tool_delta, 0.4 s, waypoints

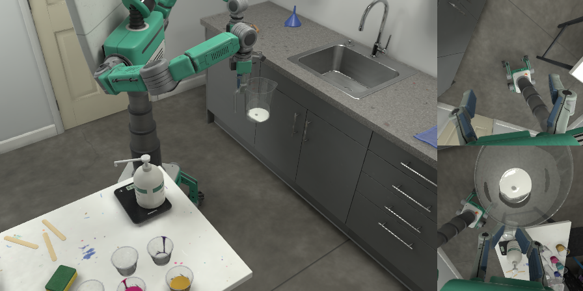R 91 835 1381, 0 100 0, 20 0 -98, 23. L 85 902 1837, -2 99 -12, -19 -12 -97, 116. Base. Camera 2040, 0 63 78, 100 -1 0

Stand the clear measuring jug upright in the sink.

R500502500500500500477 L501501500500500500500 B593532626
